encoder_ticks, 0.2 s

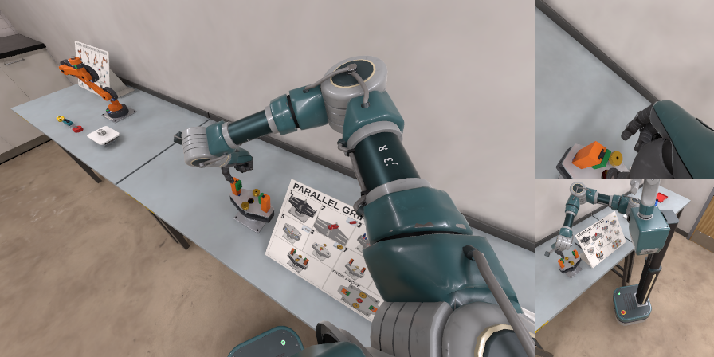R joints 100 23 -116 97 -112 92 -51, 567 -94 1028, -3 -3 -100, 59 -81 1, 25, tips 15 19 124, 16 74 126, 6 44 74, -10 40 66, -22 39 59. Torso joints 799. Base. Camera 127 -31 1517, 60 -23 -76, -36 -93 0
3186,2311,726,3151,772,3093,1470,25,15,19,124,16,74,126,6,44,74,-10,40,66,-22,39,59,799,0,0,2048

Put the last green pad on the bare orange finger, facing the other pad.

3218,2324,748,3160,803,3111,1445,25,15,19,124,16,74,126,6,44,74,-10,40,66,-21,40,59,799,0,0,2048
